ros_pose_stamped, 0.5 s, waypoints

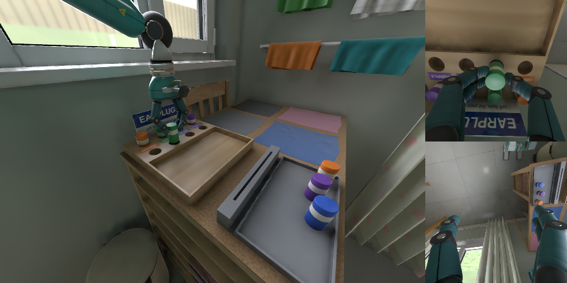R 428 -270 465, 0 0 -100, 0 100 0, 126, tips 0 -75 146, 12 74 147, -12 74 147. L 358 439 87, 0 0 -100, -99 -11 0, 26, tips 0 22 146, 12 -19 146, -12 -22 147. Base. Head 46 31. Camera 171 64 279, 59 61 -52, 72 -70 0
right_pose: {position: {x: 0.4284, y: -0.2697, z: 0.4649}, orientation: {x: -0.001, y: 1.000, z: 0.000, w: 0.001}}
right_gripper: {position: 0.1261}
right_thumb: {thumb_x: 0.0000, thumb_y: -0.0749, thumb_z: 0.1456}
right_index: {index_x: 0.0115, index_y: 0.0736, index_z: 0.1467}
right_middle: {middle_x: -0.0115, middle_y: 0.0736, middle_z: 0.1467}
left_pose: {position: {x: 0.3585, y: 0.4385, z: 0.0869}, orientation: {x: 0.744, y: -0.668, z: 0.001, w: 0.001}}
left_gripper: {position: 0.0258}
left_thumb: {thumb_x: 0.0000, thumb_y: 0.0224, thumb_z: 0.1456}
left_index: {index_x: 0.0115, index_y: -0.0195, index_z: 0.1461}
left_middle: {middle_x: -0.0115, middle_y: -0.0217, middle_z: 0.1469}
base: {forward: 0.0000, left: 0.0000, turn_left: 0.000}
head: {pan: 0.799, tilt: 0.550}

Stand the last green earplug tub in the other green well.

right_pose: {position: {x: 0.4287, y: -0.2695, z: 0.4648}, orientation: {x: -0.001, y: 1.000, z: 0.000, w: 0.001}}
left_pose: {position: {x: 0.3581, y: 0.4368, z: 0.0851}, orientation: {x: 0.744, y: -0.668, z: 0.001, w: 0.000}}
left_gripper: {position: 0.0108}
left_thumb: {thumb_x: 0.0000, thumb_y: 0.0124, thumb_z: 0.1426}
left_index: {index_x: 0.0115, index_y: -0.0139, index_z: 0.1444}
left_middle: {middle_x: -0.0115, middle_y: -0.0129, middle_z: 0.1441}
base: {forward: 0.0000, left: 0.0001, turn_left: 0.000}
